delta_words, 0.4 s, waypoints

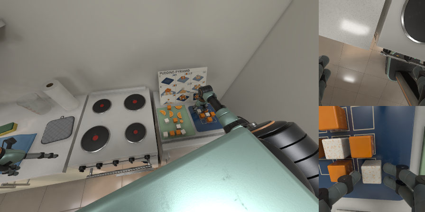R 334 739 497, 14 99 2, -98 14 -15, 35, tips 0 -27 146, 12 26 147, -12 26 146. L -567 546 75, 0 100 0, 91 0 41, 126, tips 0 75 145, 12 -74 147, -12 -74 147. Base. Head -24 54. Camera 790, 0 81 59, 100 0 0

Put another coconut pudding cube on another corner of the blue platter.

R right 7 up 5 away 1 tipaway 1 tipright 5 open 1t500500500i500501500m500500500 L left 1 tipaway 0 B500500500
